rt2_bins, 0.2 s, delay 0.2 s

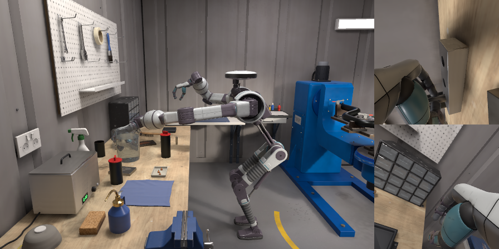R 642 -273 1172, 26 -6 -96, 95 -17 27, 26, tips 22 35 154, 30 81 155, 6 81 154. L 1029 342 933, 2 90 -43, -100 0 -6, 2, tips 24 -41 133, 27 -70 136, 9 -56 78. Base. Camera 452 2060 1472, 5 -97 -23, -100 -4 -1

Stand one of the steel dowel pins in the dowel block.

0 128 128 128 128 128 128 200 128 128 128 128 128 128 128 128 128 128 128 126 128 128 128 255 128 128 128 128 128 128 128 128 128 128 128 128
